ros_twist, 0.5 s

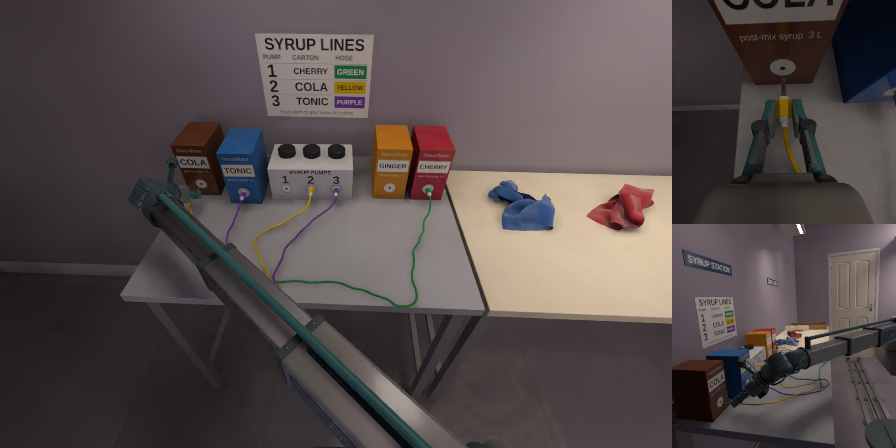R 815 672 881, 77 -1 -63, -1 -100 0, 19. Base. Head 2 44. Camera 37 173 1523, 71 3 -70, 4 -100 0

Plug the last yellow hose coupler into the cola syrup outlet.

twist: {linear: {x: 0.051, y: -0.001, z: -0.001}, angular: {x: 0.00, y: 0.00, z: -0.01}}
gripper: {position: 0.000}
cmd_vel: {linear: {x: 0.000, y: 0.000}, angular: {z: 0.000}}
head: {pan: 0.00, tilt: 0.00}
